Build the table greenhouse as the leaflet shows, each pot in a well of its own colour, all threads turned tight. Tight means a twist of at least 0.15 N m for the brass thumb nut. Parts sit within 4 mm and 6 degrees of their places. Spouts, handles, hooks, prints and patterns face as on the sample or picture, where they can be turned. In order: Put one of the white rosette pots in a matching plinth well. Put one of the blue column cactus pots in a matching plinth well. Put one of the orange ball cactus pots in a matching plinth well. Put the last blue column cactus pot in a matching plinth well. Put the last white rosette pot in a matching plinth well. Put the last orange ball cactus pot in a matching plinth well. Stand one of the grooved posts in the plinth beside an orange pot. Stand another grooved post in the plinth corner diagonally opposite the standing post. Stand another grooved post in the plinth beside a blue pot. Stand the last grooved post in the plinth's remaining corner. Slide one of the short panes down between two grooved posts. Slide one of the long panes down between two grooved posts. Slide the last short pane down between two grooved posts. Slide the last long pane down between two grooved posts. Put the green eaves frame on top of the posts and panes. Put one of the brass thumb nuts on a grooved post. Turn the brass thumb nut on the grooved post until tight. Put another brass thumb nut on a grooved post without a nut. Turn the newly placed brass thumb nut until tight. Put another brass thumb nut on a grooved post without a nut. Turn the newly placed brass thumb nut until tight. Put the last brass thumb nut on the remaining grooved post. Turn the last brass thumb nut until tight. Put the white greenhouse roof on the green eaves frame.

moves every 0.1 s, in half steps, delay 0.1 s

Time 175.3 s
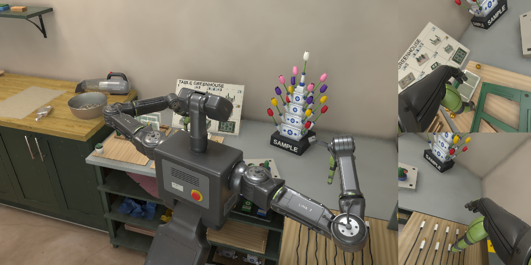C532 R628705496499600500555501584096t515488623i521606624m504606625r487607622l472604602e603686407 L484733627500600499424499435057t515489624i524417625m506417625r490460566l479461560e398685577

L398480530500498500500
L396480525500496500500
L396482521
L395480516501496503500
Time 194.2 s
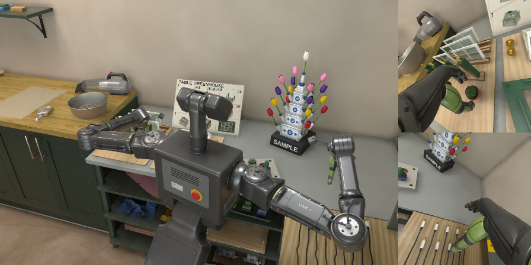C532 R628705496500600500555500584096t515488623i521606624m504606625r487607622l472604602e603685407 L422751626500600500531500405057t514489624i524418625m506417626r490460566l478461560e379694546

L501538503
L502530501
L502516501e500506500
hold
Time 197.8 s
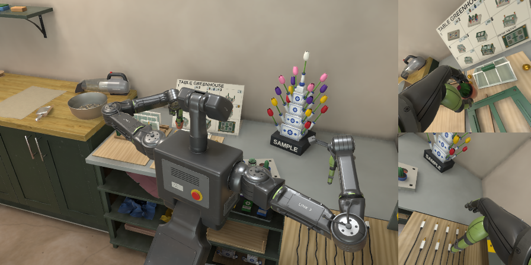C532 R628705496500600500555500584096t515488623i521606624m504606625r487607622l472604602e603685407 L473724630499600500500500400038t515481624i524428625m506429625r490458556l478458551e400682580

L606508482498520499500e571482548
L604506479498520499500e573484544
L604506475501518498500e579488540
L603506472501520498500e581488534
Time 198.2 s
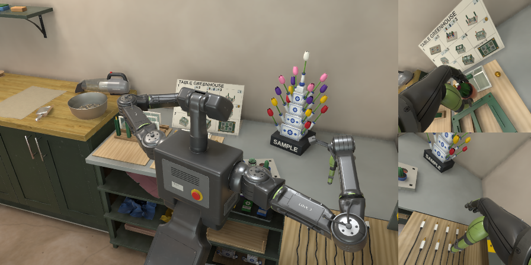C532 R628705496500600500555501584096t515488623i521606624m504606625r487607622l472604602e603685407 L499726626499600500484499401038t515481624i524428625m506429625r490457556l478458551e421677593

L601508467500520500500e581492530
L600506464500520500500e585490525
L597506461500520500500e587492520
L597508456501520498500e585494514
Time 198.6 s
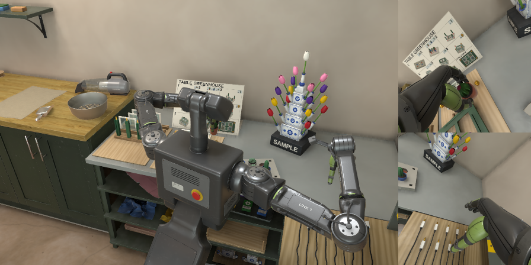C532 R628705496499600500555501584096t515488623i521606624m504606625r487607622l472604602e603685407 L521728619499600500469499405038t515481624i524428625m506429625r490457556l478458551e439675598

L594508453501518498500
L593506450500518500500
L592504448500520500500
L589506444501520498500e585500495
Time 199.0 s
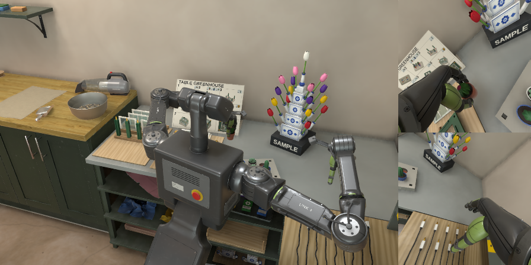C532 R628705496499600500555501584096t515488623i521606624m504606625r487607622l472604602e603686407 L542730608499600500456499410038t515481624i524428625m506429625r490457556l478458551e458675600

L586508441501520498500e583498490
L585508438501518498500
L583512438498518499500
L579518438498518499500
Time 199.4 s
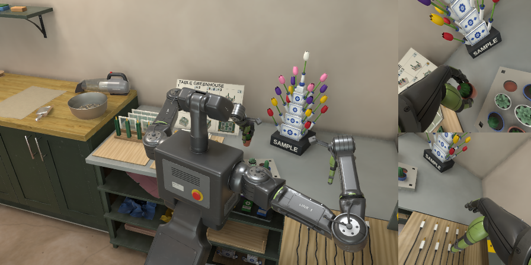C532 R628705496499600500555501584096t515488623i521606624m504606625r487607622l472604602e603686407 L562733596499600500444500417038t515481624i524428625m506429625r490457556l478458551e476676597

L572532439501516498500e574516475
L559544449501514498500
L540548463500510500500
L519542480
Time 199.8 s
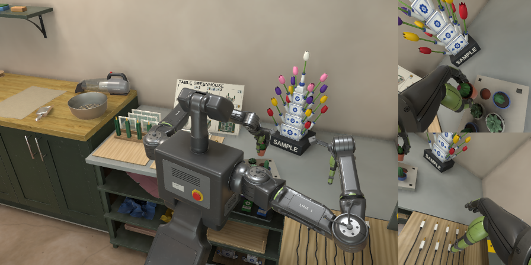C532 R628705496499600500555501584096t515488623i521606624m504606625r487607622l472604602e604686407 L577741584499600500435499424038t515481624i524428625m506429625r490457556l478458551e490681592

L506530492501502498500t502485497
L498512499
hold
hold
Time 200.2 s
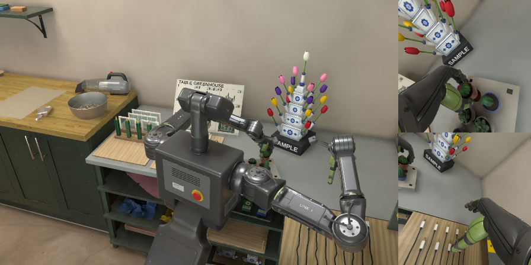C532 R628705496499600500555501584096t515488623i521606624m504606625r487607622l472604602e604686407 L578747582499600500433500425038t515481624i524428625m506429625r490457556l478458551e491684591

hold
hold
hold
L494496498
hold
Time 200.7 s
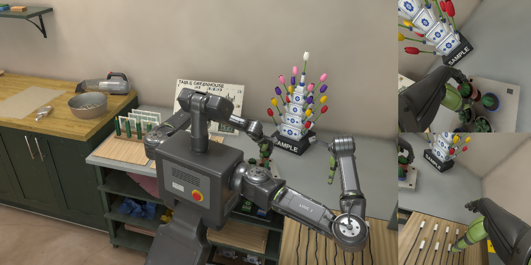C532 R628705496499600500555501584096t515488623i521606624m504606625r487607622l472604602e604686407 L578747582499600500433500425038t515481624i524428625m506429625r490457556l478458551e491684592

hold
hold
L496508500
L494520499
L494532499
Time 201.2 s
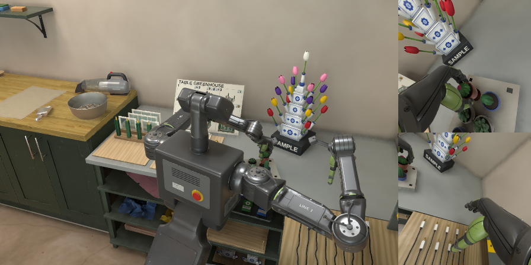C532 R628705496499600500555501584096t515488623i521606624m504606625r487607622l472604602e604686407 L578749582499600500433500425038t515481624i524428625m506429625r490457556l478458551e491685592

L496534500
L498530499
L498522499e508506497
L498512499e503500497
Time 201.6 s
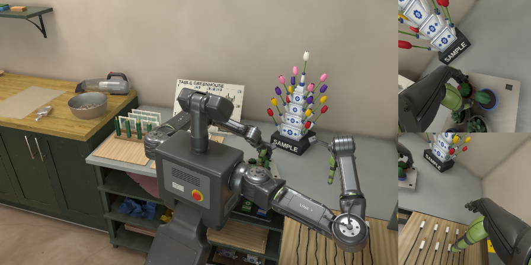C532 R628705496499600500555501584096t515488623i521606624m504606625r487607622l472604602e604686407 L577756582499600500433499425038t515481624i524428625m506429625r490457556l478458551e491689591

hold
hold
hold
Lt501488498i500506499m500505499
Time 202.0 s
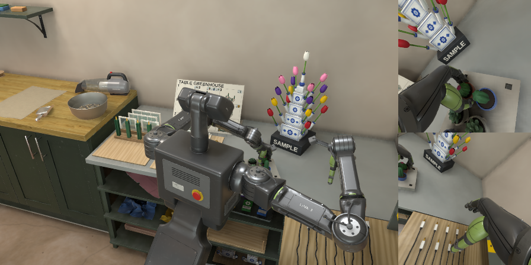C532 R628705496499600500555501584096t515488623i521606624m504606625r487607622l472604602e603686407 L578756582499600500433500425038t515481624i524428625m506429625r490457556l478458551e491689591

Lt500496500i500502500m500502500
Lt500501500i500499500m500499500
Lt500503500i499497500m500497500
Lt500505500i500495500m500495500
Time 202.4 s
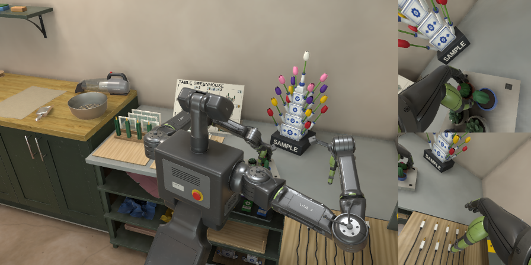C532 R628705496499600500555501584096t515488623i521606624m504606625r487607622l472604602e603686407 L578756582499600500433500425042t515483625i524427626m506427626r490457556l478458551e491689591

Lt500509500i500490500m500489500r500502504l500501504
Lt500505500i500492500m500492500l500501503
Lr500502507l501502506
Lt500499500i500499500l500501503
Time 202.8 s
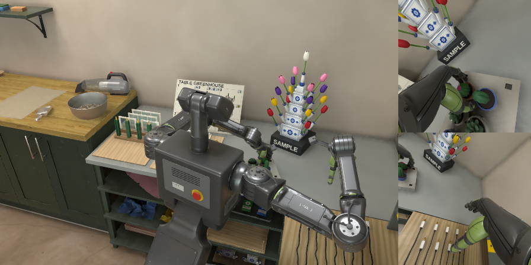C532 R628705496499600500555501584096t515488623i521606624m504606625r487607622l472604602e603686407 L578756582499600500433500425057t515490625i524418626m506418626r490459559l478459554e491689591

Ll500500503
L496496498r500500502l500500502
L496482498r500500502
L498466499r500500502
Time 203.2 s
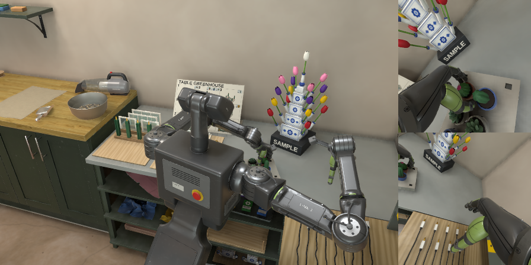C532 R628705496499600500555501584096t515488623i521606624m504606625r487607622l472604602e603686407 L577755582499600500433500425057t515489625i524417626m506417626r490460564l478460558e491688592

L498450499l501500501
L496442498
L496444498
L496458498
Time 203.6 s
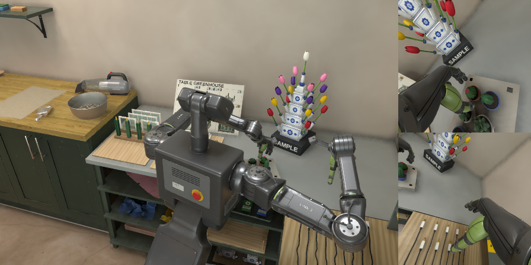C532 R628705496499600500555501584096t515488623i521606624m504606625r487607622l472604602e603686407 L577744582499600500433500425057t515489625i524417626m506417626r490460566l479460559e490683592

L498476499
hold
L497496501
hold
hold
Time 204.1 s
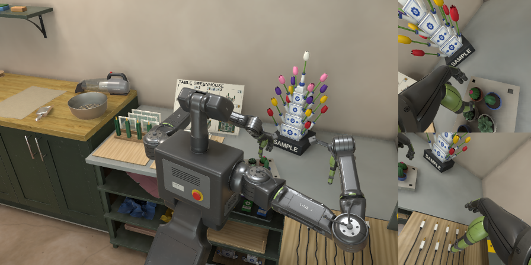C532 R628705496499600500555501584096t515488623i521606624m504606625r487607622l472604602e603686407 L577741582499600500433500425057t515489625i524417626m506417626r490460566l479460559e490681592

Lt500502500i499497500m500505498
L498498499t500509501i497489501m499519489
Lt500517500i494482500m499532472
Lt500520498i494482498m500531460
Li494489497m503518463
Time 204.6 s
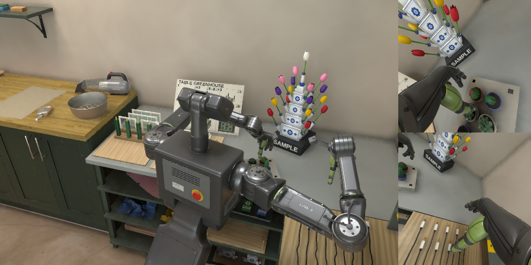C532 R628705496499600500555501584096t515488623i521606624m504606625r487607622l472604602e603686407 L578741582499600500433500425062t515498625i521405627m504439613r490460566l479460559e490681592

hold
hold
Lm500500497
L496496500t500490501i500505501
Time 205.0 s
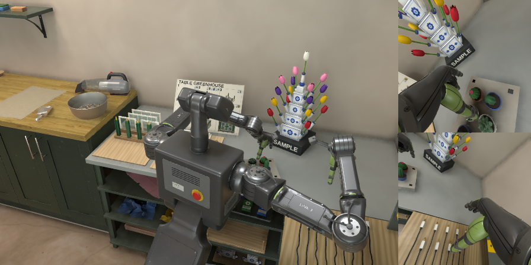C532 R628705496499600500555501584096t515488623i521606624m504606625r487607622l472604602e603686407 L578741582499600500433500425072t515512623i515394624m507456575r490460566l479460559e490681592

L485490511t500484502i500511502e490488504
L472482525500498500500t500485501i500513501
L454480541t500488500i500513500
L438482554500496500500t500490500i500511500
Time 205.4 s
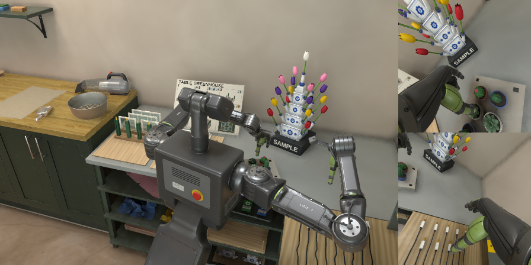C532 R628705496499600500555501584096t515488623i521606624m504606625r487607622l472604602e603686407 L572739587499600500434499425047t515494625i515409625m507456575r490460566l479460559e484679595

L428484563t500487500i500512500e422492525
L422484567498496499500t500488500i500513500e417490521
L415486566500496500500t500490500i500512500e412494517
L414488564500496500500t500501500i500501500e410496512
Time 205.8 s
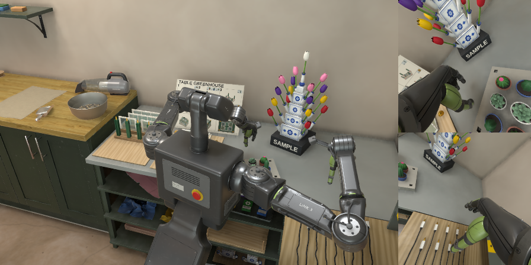C532 R628705496499600500555501584096t515488623i521606624m504606625r487607622l472604602e603685407 L558736599499600500436499423027t515482625i515423625m507456575r490460566l479460559e470678599

L413488561500496500500t501496499i501506499m500500498r500500499e408498507
L409486561500494500500t500501500i500502500m499500500r500500501e409496500
L406486558t500494499i500507499m500500499r499500500
L405486555500496500500t500498500i500501500m500500501
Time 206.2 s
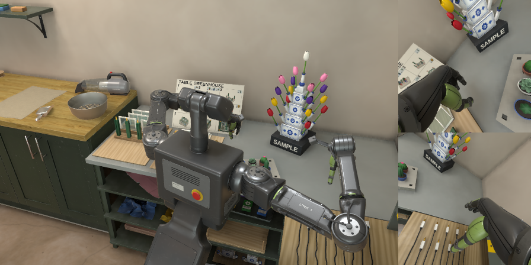C532 R628705496499600500555501584096t515488623i521606624m504606625r487607622l472604602e603686407 L537733614499600500439499421022t515479624i515429625m506456574r490460566l479460559e445677600

L405486551500496500500t500495499i500504499m500500499
L403486550500494500500t500501500i500498500m500500501
L400488546500494500500t500496500i500503500m500500499e414500472
L399486544t500491499i501508499m500500497r500500497l500500498
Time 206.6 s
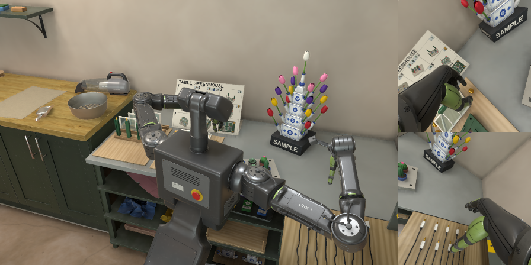C532 R628705496499600500555501584096t515488623i521606624m504606625r487607622l472604602e603686407 L519731624500600500442500419018t515476624i515430625m506456574r490460566l479460559e430679597

L398488539499496502500t501487497i502513497
L397488539500494500500t499504501i499496501m500500502r500500501l500501501
L396486534500494500500m500500502l500500502
L396488530t499509502m500500502
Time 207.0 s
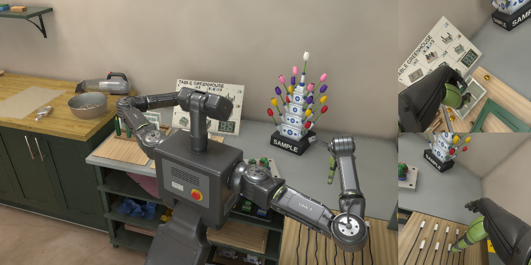C532 R628705496499600500555501584096t515488623i521606624m504606625r487607622l472604602e603685407 L497729632500600500445500417010t515471624i516435624m506457573r490460565l479461559e412680589

L397488528500496500500m500500501
L396488525500494500500l501500500
L393488522
L392486519499496502500
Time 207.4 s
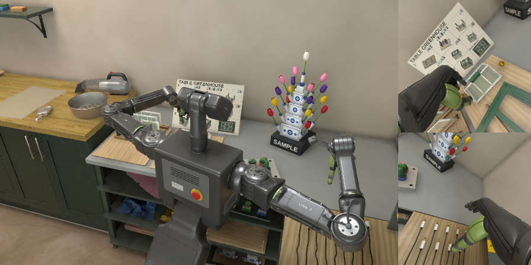C532 R628705496499600500555501584096t515488623i521606624m504606625r487607622l472604602e603685407 L471726639500600500448500415019t515476625i515430626m507457574r490460566l479461559e396684575

L392488515499494502500
L394488514
L391490510500496500500
L395492506500496500500e472518453
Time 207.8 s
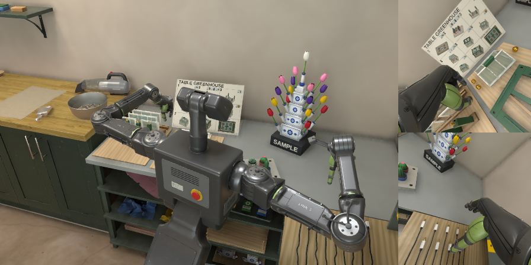C532 R628705496500600500555501584096t515488623i521606624m504606625r487607622l472604602e603685407 L447723642500600500451499413019t515476625i515429626m507457574r490460566l479461559e387687564

L401498503500496500500e477520458
L412504502500496500500e483518464
L436512501e489514476
L461518501499498502500e492508483
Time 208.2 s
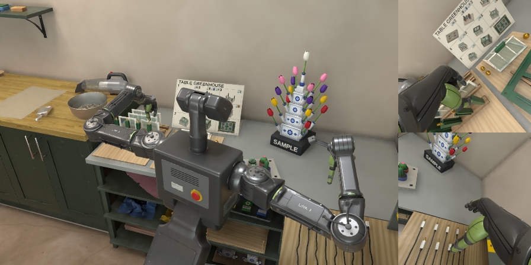C532 R627705496500600500555500584096t515488623i521606624m504606625r487607622l472604602e603686407 L429724642500600500453500412019t515476625i515429626m507457574r490460566l479461559e383691557

L480514500
hold
hold
hold
hold
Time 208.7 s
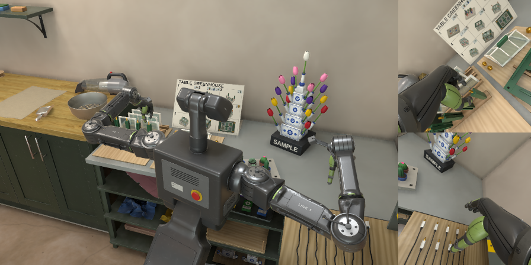C532 R628705496500600500555500584096t515488623i521606624m504606625r487607622l472604602e603686407 L426726642499600499453499411019t515476625i515429626m507457574r490460566l479461559e382692555

hold
L504500502
L506500502
hold
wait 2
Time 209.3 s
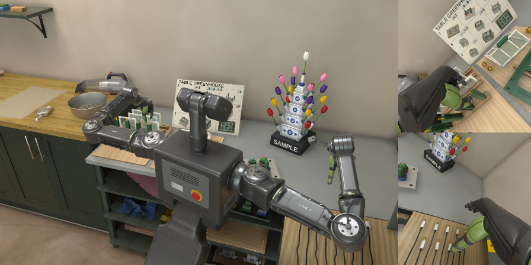C532 R628705496500600500555500584096t515488623i521606624m504606625r487607622l472604602e603686407 L427726642499600499454499411019t515476625i515429626m507457574r490460566l479461559e382691556

L500512500
L500526500500502500500
L500536500
L499540502
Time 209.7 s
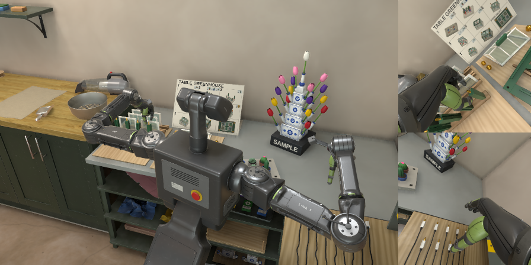C532 R628705496500600500555500584096t515488623i521606624m504606625r487607622l472604602e603686407 L426731642499600499453499412019t515476625i515429626m507457574r490460566l479461559e382692555

L500536500
L500528500
L500514500
hold
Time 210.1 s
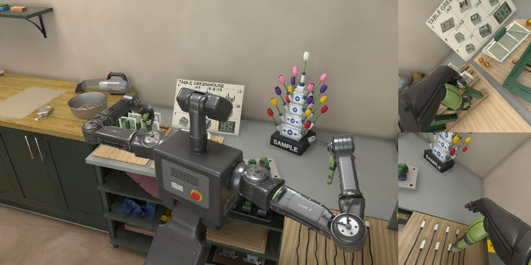C532 R628705496500600500555500584096t515488623i521606624m504606625r487607622l472604602e603686407 L426737642499600499453499412019t515476625i515429626m507457574r490460566l479461559e382692554

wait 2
Lt500494500i500506500
hold
Lt500494500i500506500
Lt500495500i500506500
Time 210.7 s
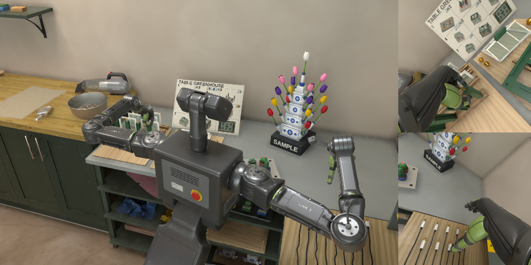C532 R628705496500600500555500584096t515488623i521606624m504606625r487607622l472604602e603686407 L426737642499600499453499412011t515472625i515434626m507457574r490460566l479461559e382692554

Lt500495500i500506500
Lt500495500i501506500
Lt501496498i501505498
L502500501500502500500t501491496i502510496m500500498r500500498l500500498
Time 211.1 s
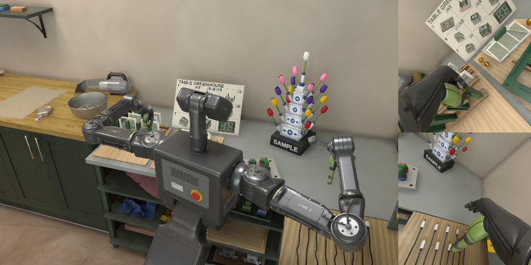C532 R628705496500600500555500584096t515488623i521606624m504606625r487607622l472604602e603686407 L426737642500600499453499412007t515469625i515438626m507457574r490460566l479461559e382692554

Lt501485495i502515495m500500497r500500497
Lm500500497l501500497
L503488499m500500497r500500497
L503470499i502514495m500500497r500500497l501499498
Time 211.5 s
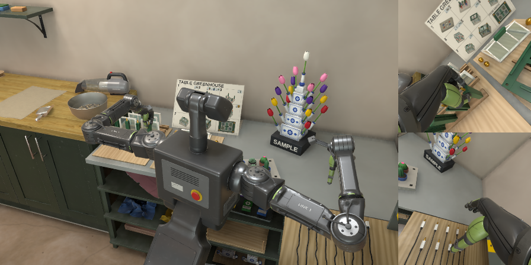C532 R628705496500600500555500584096t515488623i521606624m504606625r487607622l472604602e603686407 L426737642500600499452499412006t515468624i515439626m507456571r490460563l479461557e382691554

L508450497m500500497l500500498
L521430492500504500500m500500497r500500497l500500498
L545428482500510500500
L569442471500516500500m500500497r500499497l500499498
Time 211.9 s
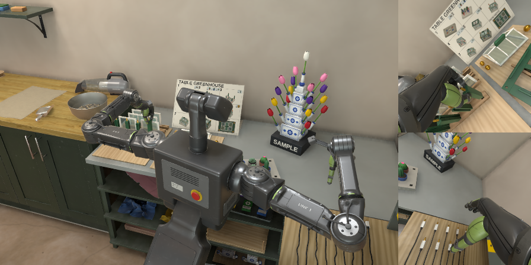C532 R627705496500600500555500584096t515488623i521606624m504606625r487607622l472604602e603686407 L428728641500600500451499413006t515468624i515439625m507456568r490460560l479460555e382691555

L587462463500520500500
L594478457500520500500m500500497r500499498l500499498
L595492456500520500500
L594502453498522499500
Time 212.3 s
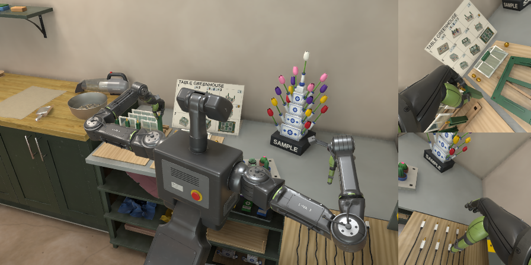C532 R628705496500600500555500584096t515488623i521606624m504606625r487607622l472604602e603686407 L445719634500600500440500420006t515468624i515439625m507456565r490459558l478459552e384689559

L595504449498524499500t502486495m500499499r500499499l500499499
L592504448500522500500
L593504446500522500500
L591504445500522500500r500498499
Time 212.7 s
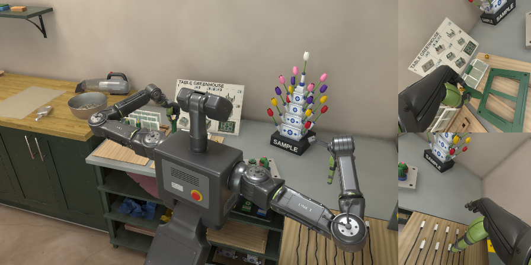C532 R628705496500600500555501584096t515488623i521606624m504606625r487607622l472604602e603686407 L468720621499600500426499433006t515468624i515439625m507455563r490458556l478458551e389687567

L590506441498524499500
L587506439498524499500e536482539
L586504436500522500500e539476541
L583502438501522498500e545476543
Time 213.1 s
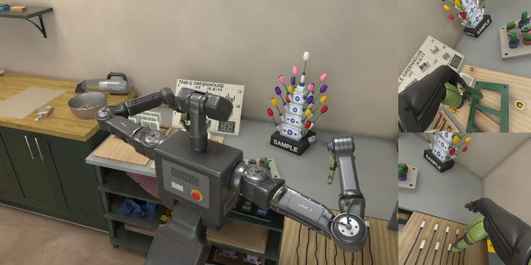C532 R628705496500600500555500584096t515488623i521606624m504606625r487607622l472604602e603685407 L487721608499600499416499447006t515468624i515439625m507455563r490457556l478458551e396683576

L583506433500524500500e554478547
L582506430500522500500
L580504430500522500500
L579504427498522499500
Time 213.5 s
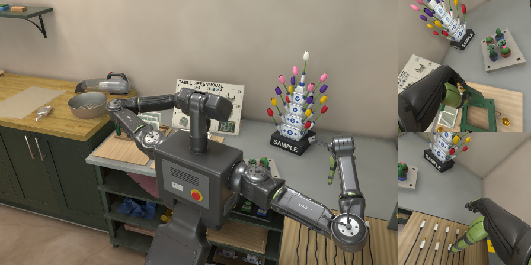C532 R628705496500600500555501584096t515488623i521606624m504606625r487607622l472604602e603686407 L505722594499600500408499461006t515468624i515439625m507455563r490457556l478458551e409678586

L577504426499524497500
L574504423501524498500e581478539
L570506421500522500500e589478536
L569506421498522499500e594480529
